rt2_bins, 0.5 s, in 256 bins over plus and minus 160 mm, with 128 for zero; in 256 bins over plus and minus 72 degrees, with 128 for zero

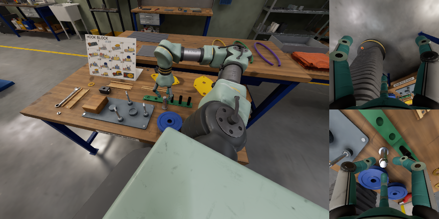R 310 -466 928, 0 0 -100, -83 -56 0, 45, tips 0 -30 147, 27 15 147, -26 15 147. L 415 410 1054, 0 0 -100, 98 17 0, 142, tips 0 82 147, 71 -41 147, -71 -41 147. Base. Head -58 50. Camera 64 -66 1361, 34 -55 -77, -85 -53 0

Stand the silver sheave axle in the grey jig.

0 128 128 116 128 128 128 174 128 128 128 128 128 128 128 128 128 128 128 128 128 128 128 0 128 128 128 128 128 128 128 128 128 128 128 128 128 128
